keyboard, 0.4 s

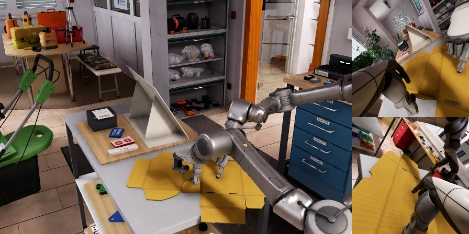R 166 679 1095, -18 98 5, -42 -3 -91, 77, tips 8 -14 131, 16 111 134, 7 47 80, -11 43 72. L 24 622 948, -10 99 12, 59 16 -79, 20, tips 16 -25 121, 17 -75 123, 7 -47 80, -11 -43 71. Base. Camera 692, -1 39 92, 100 2 0

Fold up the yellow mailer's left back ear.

R> w1 x16 thumb 0 -1 -1 L> d1 f19 w52 q14 x6 thumb 0 -1 0
